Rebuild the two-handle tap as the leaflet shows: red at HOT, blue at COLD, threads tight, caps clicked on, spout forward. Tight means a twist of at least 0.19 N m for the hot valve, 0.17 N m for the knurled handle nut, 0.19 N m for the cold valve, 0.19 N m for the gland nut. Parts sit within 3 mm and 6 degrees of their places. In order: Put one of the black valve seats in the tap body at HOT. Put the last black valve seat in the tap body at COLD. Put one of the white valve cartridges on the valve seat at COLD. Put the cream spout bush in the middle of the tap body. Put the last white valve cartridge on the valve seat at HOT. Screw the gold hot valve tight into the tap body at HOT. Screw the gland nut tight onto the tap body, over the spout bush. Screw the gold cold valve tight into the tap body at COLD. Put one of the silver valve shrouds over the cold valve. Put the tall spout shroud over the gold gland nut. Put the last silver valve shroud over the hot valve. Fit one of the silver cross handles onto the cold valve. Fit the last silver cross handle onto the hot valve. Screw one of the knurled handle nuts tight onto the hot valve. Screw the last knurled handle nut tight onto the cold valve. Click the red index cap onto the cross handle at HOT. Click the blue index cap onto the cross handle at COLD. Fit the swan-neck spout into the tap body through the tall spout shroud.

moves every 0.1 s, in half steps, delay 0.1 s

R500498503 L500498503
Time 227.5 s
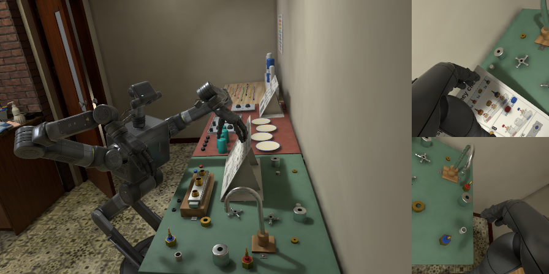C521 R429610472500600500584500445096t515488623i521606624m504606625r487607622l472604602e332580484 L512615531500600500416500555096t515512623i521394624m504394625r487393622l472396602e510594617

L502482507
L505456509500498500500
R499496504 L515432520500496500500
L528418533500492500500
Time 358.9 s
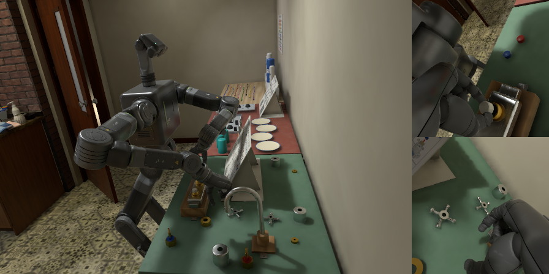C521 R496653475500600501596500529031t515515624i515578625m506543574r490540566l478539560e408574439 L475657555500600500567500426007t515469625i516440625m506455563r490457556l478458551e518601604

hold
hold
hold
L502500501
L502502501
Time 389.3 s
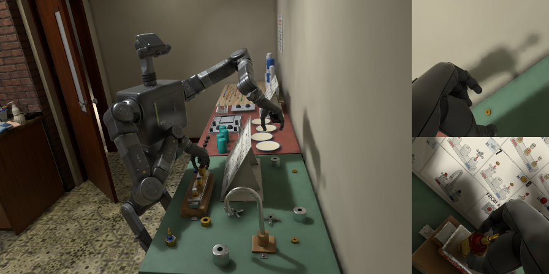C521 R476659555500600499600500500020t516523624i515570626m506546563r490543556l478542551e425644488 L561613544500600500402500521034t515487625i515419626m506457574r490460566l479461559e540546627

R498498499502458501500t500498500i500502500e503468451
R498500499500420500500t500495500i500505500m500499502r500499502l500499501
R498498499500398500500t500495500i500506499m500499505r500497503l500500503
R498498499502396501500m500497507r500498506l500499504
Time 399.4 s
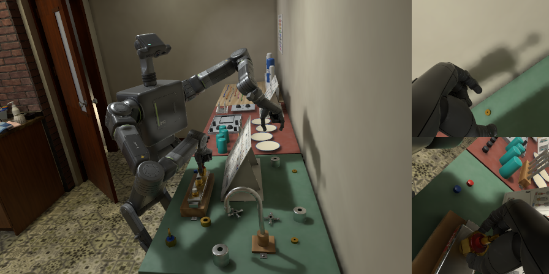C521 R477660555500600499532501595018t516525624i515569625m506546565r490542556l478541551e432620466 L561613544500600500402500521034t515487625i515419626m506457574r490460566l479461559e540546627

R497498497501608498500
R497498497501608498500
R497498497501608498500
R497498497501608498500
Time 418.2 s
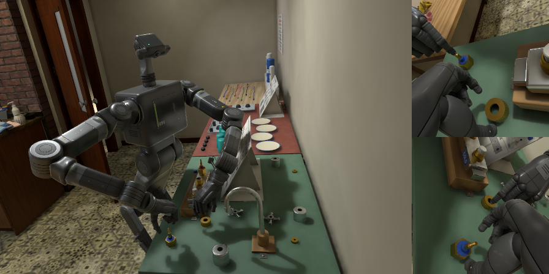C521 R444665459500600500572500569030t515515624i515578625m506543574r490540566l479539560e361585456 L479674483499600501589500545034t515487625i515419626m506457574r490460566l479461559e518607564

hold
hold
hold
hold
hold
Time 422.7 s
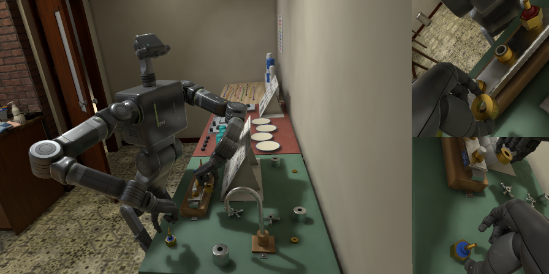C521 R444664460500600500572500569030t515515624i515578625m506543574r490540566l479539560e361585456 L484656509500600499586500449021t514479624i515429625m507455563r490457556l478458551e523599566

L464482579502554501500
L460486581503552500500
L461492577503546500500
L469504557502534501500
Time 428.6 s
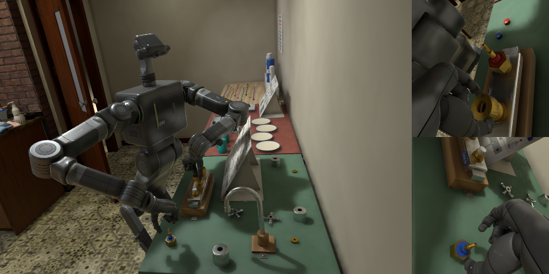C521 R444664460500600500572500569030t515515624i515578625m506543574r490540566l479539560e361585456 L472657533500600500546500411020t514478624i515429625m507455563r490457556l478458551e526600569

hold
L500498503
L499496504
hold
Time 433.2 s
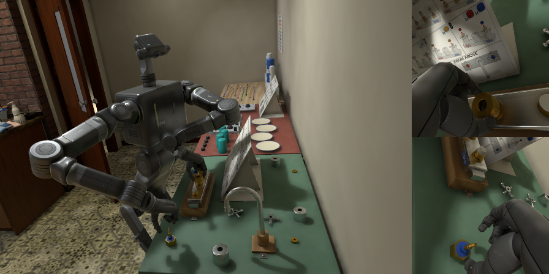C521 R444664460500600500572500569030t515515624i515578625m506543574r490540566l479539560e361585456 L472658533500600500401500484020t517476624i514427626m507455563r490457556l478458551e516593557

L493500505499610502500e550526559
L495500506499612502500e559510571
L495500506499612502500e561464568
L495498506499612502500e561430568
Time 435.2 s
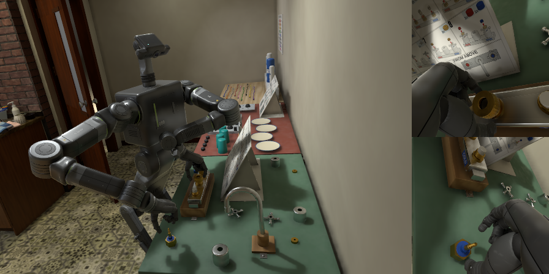C521 R444665460500600500572500569030t515515624i515578625m506543574r490540566l479539560e361585456 L471658534500600500410500456031t515485625i515421626m507456574r490460565l478460558e515594556

L500498503500390500500l501501501
L502498501500392500500
L502500501500390500500
L502500501500390500500
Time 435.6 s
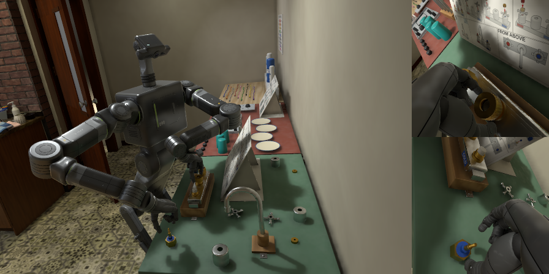C521 R444664460500600500572500569030t515515624i515578625m506543574r490540566l479539560e361585456 L471658534500600500461500408031t515485625i515421626m507456574r490460566l479461560e516599559

L502498501500390500500
L502498501499390502500e545500552
L502498501499390502500
L502498501500390500500t500498500i500502500
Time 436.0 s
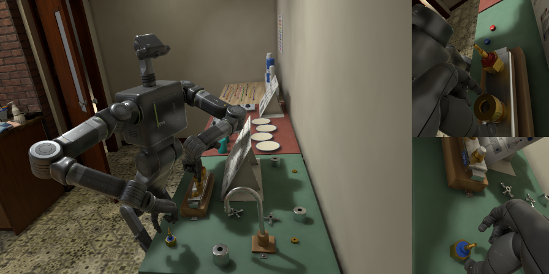C521 R444664460500600500572500569030t515515624i515578625m506543574r490540566l479539560e361585456 L471659533500600500539500408031t515485625i515421626m507456574r490460566l479461560e524604569

L500500503500390500500t500495500i500506500
L500500503499392502500t500495500
L500498503499426502500t501500500i500506500
Lt501501500i500506500
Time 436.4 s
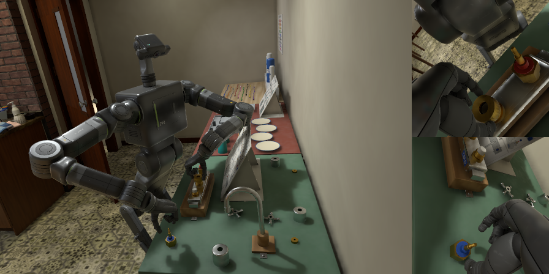C521 R444664460500600500572500569030t515515624i515578625m506543574r490540566l479539560e361585456 L472659533500600501593500464026t514483625i515426626m507456574r490460566l479461560e533606586

Li500506500
Li500506500
Lt500496499i500504499
Lt500487498i501511497m500500498r500500498l500499498
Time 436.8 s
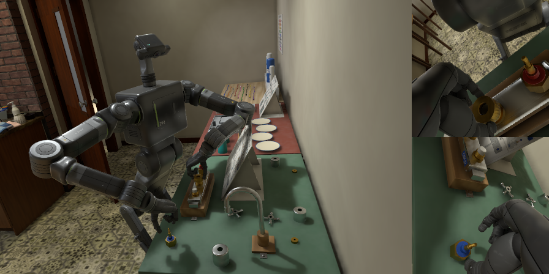C521 R444664460500600500572500569030t515515624i515578625m506543574r490540566l479539560e361585456 L471658533500600501597500476025t515484625i515431626m507456574r490460566l479461560e535607589

Lt501480496i503517494m500500497r500500497l501500497
Lt501478496i503520494m500500497l501500497
Lt502478496i503520494m500500497r500500497l501500497
Lm500500497r500500497
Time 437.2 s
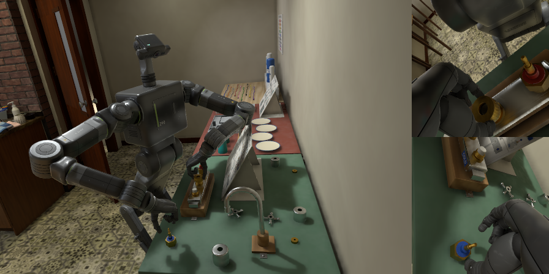C521 R444664460500600500572500569030t515515624i515578625m506543574r490540566l479539560e361585456 L472658533500600500597500476022t515482624i515433625m507456571r490460563l479461557e535607589

Lm500500497r500500497l500500498
Lm500500497r500500497l500500498
hold
Lm500500497r500499497l500499498
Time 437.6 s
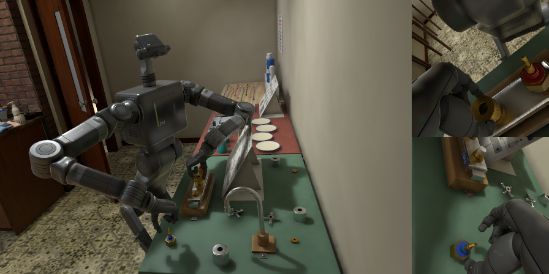C521 R444664460500600500572500569030t515515624i515578625m506543574r490540566l479539560e361585456 L472658533500600500597500476022t515481624i515432625m507456567r490460559l479461554e535607589

L500500503500516500500
L500500503498556499500m500500497l500499498
L500500503498592499500i503521493m500499498r499499499
L500500503500610500500
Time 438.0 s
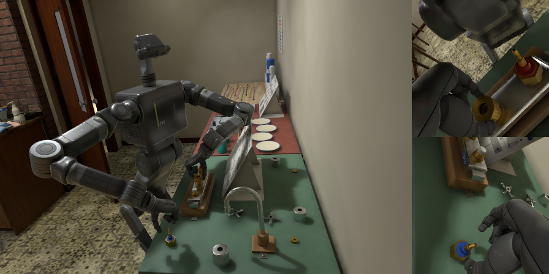C521 R444664460500600500572500569030t515515624i515578625m506543574r490540566l479539560e361585456 L472659533500600499583500444022t516481625i515432625m507456563r490459557l479459552e531605580

L500500503500612500500
L500500500500612500500t499479495r500499499l500499499
L500500500500612500500
L499498502500610500500
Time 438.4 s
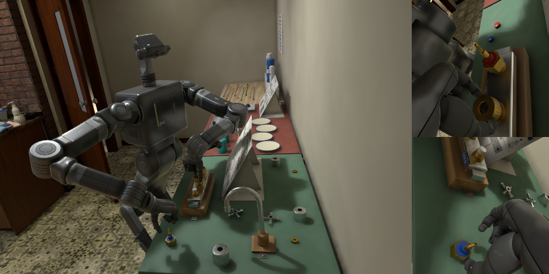C521 R444664460500600500572500569030t515515624i515578625m506543574r490540566l479539560e361585456 L472659534499600500516500401022t518480624i515432625m507455563r490458556l478458551e522600565

L497500500498612499500t497481496r500499499e457494455
L497500500498612499500
L496498502498612499500
L496498502500612500500
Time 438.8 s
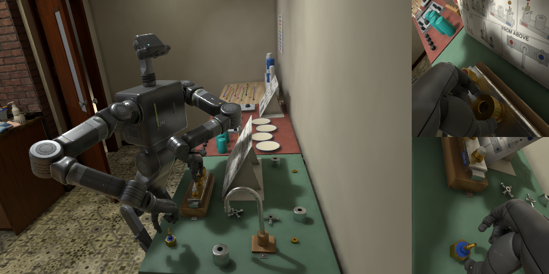C521 R445664460500600500572500569030t515515624i515578625m506543574r490540566l479539560e361585456 L472659534500600500440500420022t518480624i514431625m507455563r490457556l478458550e515596558

L496500502500612500500e491474485
L496500502499612502500t496482496e504490501
L495500503499612502500e516506515
L495500503499614502500e530512530
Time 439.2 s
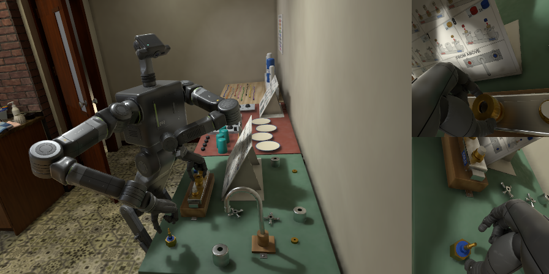C521 R444665460500600500572500569030t515515624i515578625m506543574r490540566l479539560e361585456 L473659533500600500403500477021t517479624i514430625m507455563r490457556l478458550e515593556

L493500505499612502500e540522546
L493500505499610502500e550510556
L493500505499612502500e556470555
L495500506499612502500e561444562
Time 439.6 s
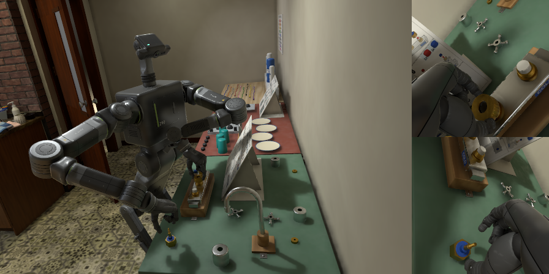C521 R445664460500600500572500569030t515515624i515578625m506543574r490540566l479539560e361585456 L473659533501600500416500555021t516479624i514430625m507455563r490457556l478458550e524595565

L495500506500612503500e562438576
L495500506500612503500e561444590
L497498507500596503500t499490498i503514497e544454579
L497498507499556502500t500498500i500502500e523472545
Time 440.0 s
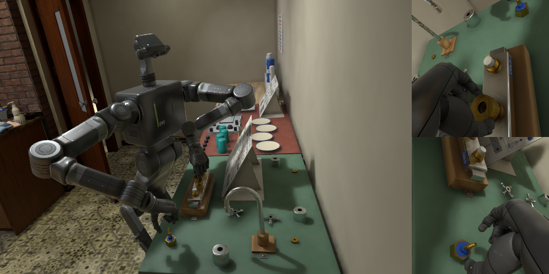C521 R444664460500600500572500569030t515515624i515578625m506543574r490540566l479539560e361585456 L472659533501600500487500599021t514479624i515430625m507455563r490457556l478458550e538581583

L497498507499502504500t501501500i500499500e502502507
L497498507499444504500t500502500i499499500
L498500506500406503500t500503500i500500499
L497500503500390500500t500503500i500500499
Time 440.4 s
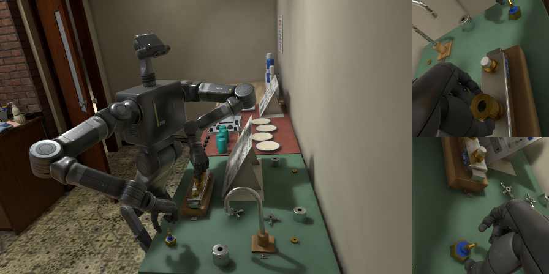C521 R444664460500600500572500569030t515515624i515578625m506543574r490540566l479539560e361585456 L472659533500600500460500592026t515481624i514425626m507455563r490457556l478458550e535588579

L497498503500386500500t500505500i500495499m500501503r500502502l500501502e433566417
L497498503500388500500t501503500i501495500m500500506r500501503l500501503e431552426
L497498503500388500500t500502500m500500506r500502507l501502506e435512427
L497498503500388500500i501500500m499500506l500501504e441472427
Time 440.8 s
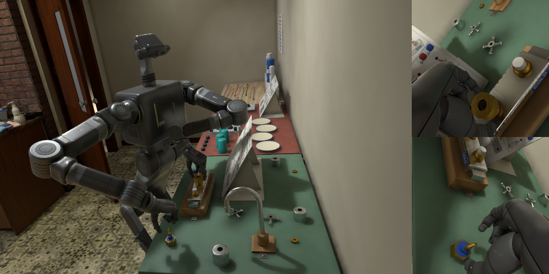C521 R444664460500600500572500569030t515515624i515578625m506543574r490540566l479539560e361585456 L472659534499600500410499544031t515485624i515421625m507456567r490459558l478459553e525598568

L500496500500388497500i500501500m499501505l500500502e449462438
L500498500500388500500m500501504r500500502l500500502e466478462
L502498501500388500500r500500502e483496483
L502498501500388500500m500500501r500500502e490516497
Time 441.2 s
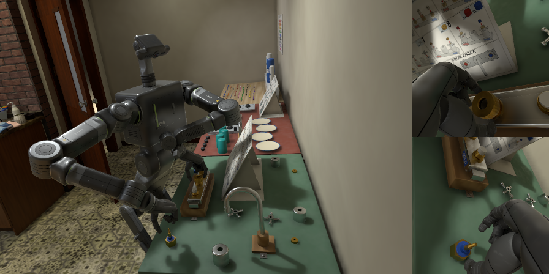C521 R444664460500600500572500569030t515515624i515578625m506543574r490540566l479539560e361585456 L472659534500600500410500456031t515485624i515422625m506456574r490460564l478460557e515594556

L500498503500388500500r500500502l501500502
L500498503500390500500
L502500501499390502500
L500500500499390502500l500501501
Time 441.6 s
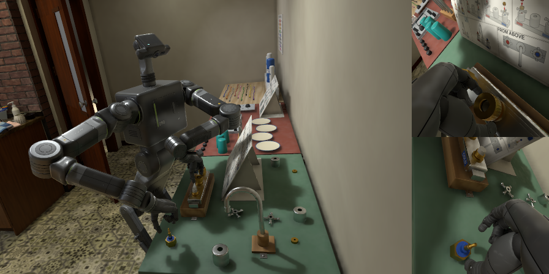C521 R444664460500600500572500569030t515515624i515578625m506543574r490540566l479539560e361585456 L471659534500600500461500408031t515485624i515422625m506456574r490460566l479460559e516599559

L502500501500392500500
L502498501500390500500e539510547
L502498501499390502500e548496555
L502498501499390502500
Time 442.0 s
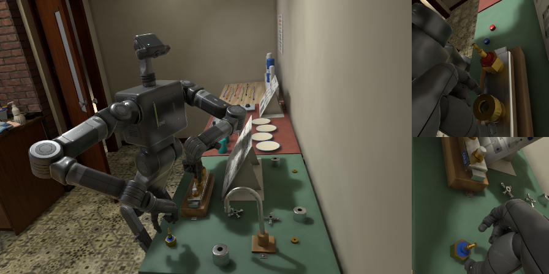C521 R444665460500600500572500569030t515515624i515578625m506543574r490540566l479539560e361585456 L472659533500600500548500412031t515485624i515422625m506456574r490460566l479461560e525604570

L502498501500390500500t500495500i500504500
L500498503500390500500i500505500
L500498503499406502500t500495500i500505500
L500498503499446502500t500501500i500505500
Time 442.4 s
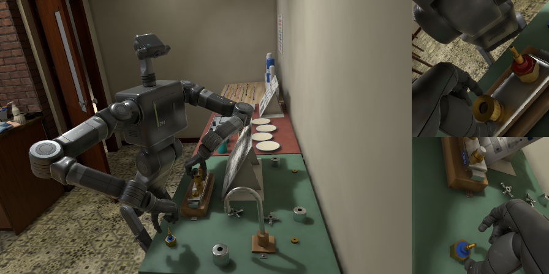C521 R444664460500600500572500569030t515515624i515578625m506543574r490540566l479539560e361585456 L472659533500600501593500463026t514482624i515425625m506456574r490460566l479461560e532606583

Lt501501500i500505500
Li500505500
Li500505500
Lt501492499i501505499l500500499
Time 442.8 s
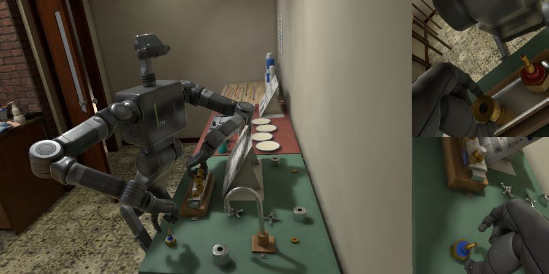C521 R444664460500600500572500569030t515515624i515578625m506543574r490540566l479539560e361585456 L472659533500600501597500477026t515484624i515430625m506456574r490460566l479461560e535607589

L502500504t501484497i502511497m500500497r500500497l501500498
Lt501480496i502516495l501499497
L500500503500502500500m500500497r500500497
L499500504498536499500t500486498i501512497m500500497r500500497l501500497
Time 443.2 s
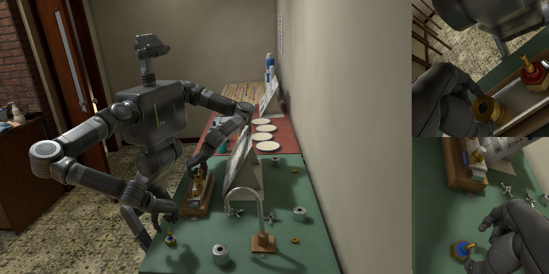C521 R444664460500600500572500569030t515515624i515578625m506543574r490540566l479539560e361585456 L472659533500600500597500477022t515481624i515431625m506456571r490460563l479461557e535607589

L499498504498580499500t501487498m500500497r500500497l500500498
L499498502500604500500t501485498i502514497m500500497r500500497l500500498
L499500502500610500500t502482496i503516496m500500497r500500497l500500498
L499500502500612500500t501480496i503518496m500500497l500499498
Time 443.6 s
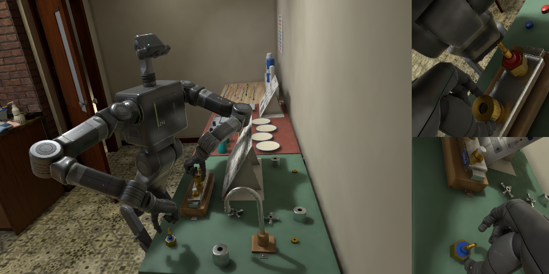C521 R444664460500600500572500569030t515515624i515578625m506543574r490540566l479539560e361585456 L472659533500600500569500428023t516481624i515431625m506456568r490460560l479461555e530605578

L500498503500612500500t500479496i503519495m500500497r500499498l500499498
L499498504500612500500m500500497r500499498l500499498
L497500503498612499500m500499498e455492451
L499500502498612499500e460496460
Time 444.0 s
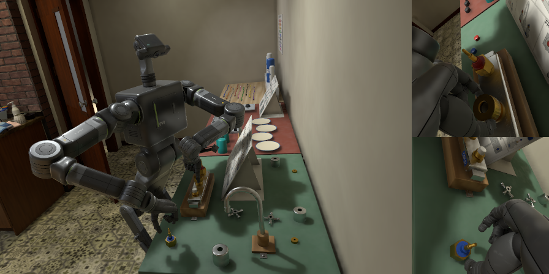C521 R444664460500600500572500569030t515515624i515578625m506543574r490540566l479539560e361585456 L472659534499600500486500401022t516480624i516430625m506456563r490459557l478459552e519600562

L499500502498612499500t499480495i502520494m500499499r499499499l500499499
L499500502498612499500
L497500503498612499500e486468479
L496500502500612500500r500498499e496482492
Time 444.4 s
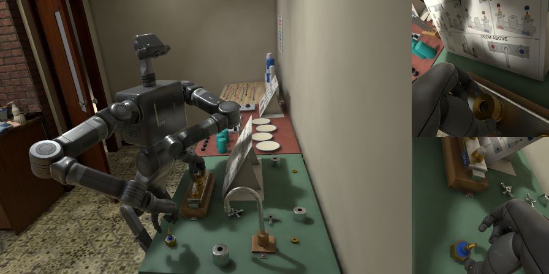C521 R444664460500600500572500569030t515515624i515578625m506543574r490540566l479539560e361585456 L472659534500600500419500441022t516479624i516429625m506455563r490458556l478458551e515594556

L496500502500612500500e506498505
L497500503499610502500t498483496e522504520
L497500503499614502500e537514537
L496500502499614502500e548522555
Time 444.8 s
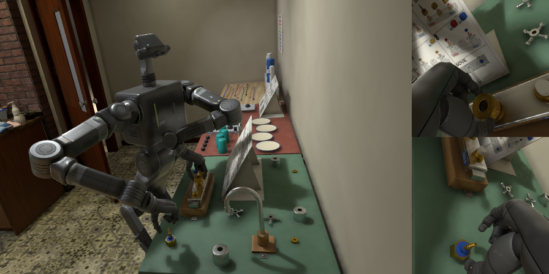C521 R444664460500600500572500569030t515515624i515578625m506543574r490540566l479539560e361585456 L473659533500600501401500517022t515478624i515429625m506455562r490457556l478458551e519594560

L495500503499614502500e554490557
L495500503499610502500e560452556
L495500503499612502500e561434565
L496500505500612503500e563446587
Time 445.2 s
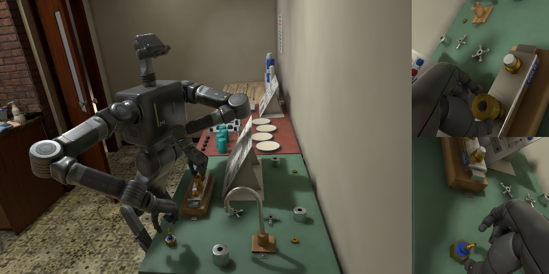C521 R444664460500600500572500569030t515515624i515578625m506543574r490540566l479539560e361585456 L473659533501600500444500583021t513478624i515429625m506455562r490457555l478458551e531588572

L496498505500612503500t502486497i502519495
L496498505499576504500t501494499i501508499e534460563
Lt501500500i501500500
L496498505500472503500t500501500i501499500
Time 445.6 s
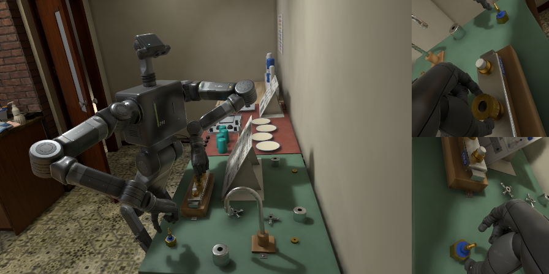C521 R444664460500600500572500569030t515515624i515578625m506543574r490540566l479539560e361585456 L473659533501600500493500600022t514479624i515428626m506455562r490457555l478458551e538579584

L496500505499422502500t499502500i500499500
L496500505499394502500t500502500i500499500
L497498503499388502500t500505500i500496500m500500501e438580424
L499498504500388500500i500496499m500501505r500501502l500501501e432556422
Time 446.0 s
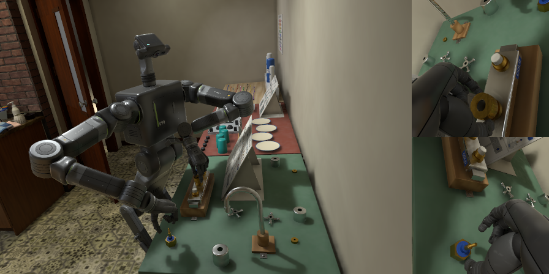C521 R444665460500600500572500569030t515515624i515578625m506543574r490540566l479539560e361585456 L472659534499600500435499576027t514482624i515423626m506455563r490457555l478458551e530595574

L500498503500388500500t501503500m500502507r500502506l501502505e430532425
L499498502500388500500i500499500m500502508r500502504e437490426
L499496502501388498500m500500506r500501507l501502504e445466432
L500496500501386498500m500499504r500501505l500501504e455468448
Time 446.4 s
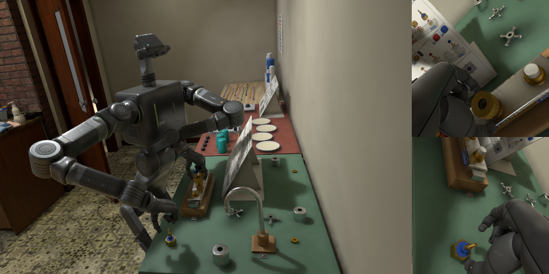C521 R444664460500600500572500569030t515515624i515578625m506543574r490540566l479539560e361585456 L472659534499600500401499515030t514484624i515421625m506457571r490459560l479461555e521598563

L500498500500388500500r500501505l500500504e471488472
L500498500500388500500m500500501r500500502e486504489
L500498503500388500500m500500501
L500498503500388500500
